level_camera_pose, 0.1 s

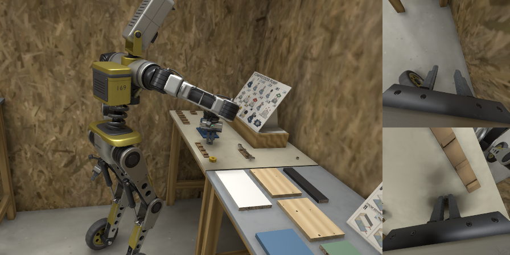R 172 634 1428, 0 100 0, -99 0 10, 12. L -513 1028 1587, -44 89 13, 21 -4 98, 40. Base. Camera 1448, 4 36 93, 99 -11 0
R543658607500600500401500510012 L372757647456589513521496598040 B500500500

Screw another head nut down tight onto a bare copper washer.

R543655607500600499401500510000
